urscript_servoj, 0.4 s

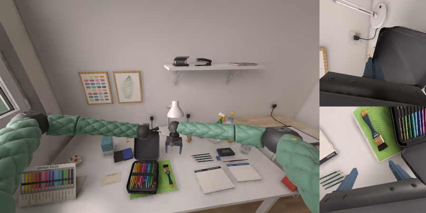R joints 81 25 -101 91 86 -78 -115, 775 0 124, -9 0 -100, -4 100 0, 90. L joints 87 47 -108 112 24 -66 5, 859 215 224, 78 9 -61, -61 -7 -79, 5. Torso joints 741. Base. Camera 158 15 792, 89 13 -43, 14 -99 0
servoj([1.4174, 0.4324, -1.7568, 1.5934, 1.4942, -1.3560, -2.0031]) # right
rq_move(47) # right
servoj([1.5180, 0.8199, -1.8849, 1.9521, 0.4146, -1.1577, 0.0840]) # left
rq_move(244) # left
set_torso([0.741])
set_base([0.000, 0.000, 0.0000])

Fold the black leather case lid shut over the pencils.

servoj([1.4193, 0.4327, -1.7556, 1.5936, 1.4962, -1.3581, -2.0037]) # right
servoj([1.4650, 0.8651, -1.9230, 2.1357, -0.0062, -1.3514, 0.2612]) # left
rq_move(255) # left
set_torso([0.739])
set_base([0.000, 0.000, 0.0001])
